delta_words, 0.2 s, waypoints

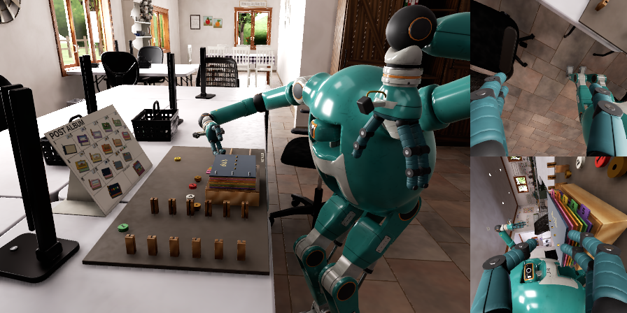R -51 392 1160, 31 14 -94, 1 99 15, 43, tips 0 -27 145, 12 38 148, -12 27 147. L 282 222 555, 0 100 0, -35 0 94, 126, tips 0 75 145, 12 -74 147, -12 -74 147. Base. Camera 1275, 0 35 94, 100 -1 0

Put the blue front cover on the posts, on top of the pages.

R left 4 up 8 away 12 tipaway 1 close 1t500500500i500496500m500499500 L right 0 B500500500
